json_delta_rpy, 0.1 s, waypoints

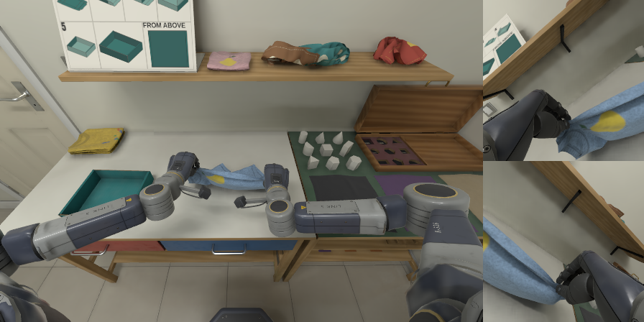R 540 -96 917, 54 -5 -84, 84 -7 55, 0, tips 14 37 125, 21 51 126, 4 49 125, -13 47 122, -28 49 110. L 562 164 946, 54 -5 -84, -84 7 -54, 0, tips 14 -44 124, 22 -53 126, 3 -51 126, -12 -47 122, -28 -49 109. Base. Head 0 46. Camera 114 0 1445, 70 0 -72, 0 -100 0

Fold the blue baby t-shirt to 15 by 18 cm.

{"right": {"position": {"x": -10.0, "y": 0.0, "z": -10.0}, "thumb": {"thumb_x": 3.2, "thumb_y": 23.7, "thumb_z": -9.8}, "index": {"index_x": -1.0, "index_y": -13.4, "index_z": -5.7}, "middle": {"middle_x": 1.1, "middle_y": -4.7, "middle_z": -2.5}, "ring": {"ring_x": 0.0, "ring_y": -0.1, "ring_z": 0.0}, "little": {"little_x": 0.0, "little_y": 0.9, "little_z": 0.0}}, "left": {"position": {"x": -10.0, "y": 0.0, "z": -10.0}, "rotation": {"roll": 0.0, "pitch": -0.3, "yaw": 0.1}, "grip": 0.01, "thumb": {"thumb_x": 7.8, "thumb_y": -41.6, "thumb_z": -26.6}, "index": {"index_x": -3.7, "index_y": 25.4, "index_z": -13.2}, "middle": {"middle_x": 2.2, "middle_y": 13.6, "middle_z": -8.0}, "ring": {"ring_x": 0.0, "ring_y": -0.2, "ring_z": 0.0}, "little": {"little_x": 0.0, "little_y": -0.7, "little_z": 0.0}}, "base": {"forward": 0.3, "left": -0.2, "turn_left": 0.0}, "head": {"pan": 0.0, "tilt": -0.1}}
